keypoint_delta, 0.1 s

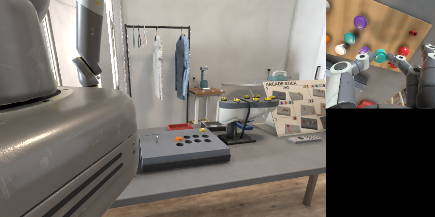R -280 286 630, 0 100 0, -68 0 73, 27, tips 0 -27 175, 30 100 175, 0 24 178, -30 98 175. Base. Camera 377, 0 27 96, 100 2 0

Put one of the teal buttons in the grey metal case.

R539485504489500511509500490t500510497i500500500m500483494r500498501
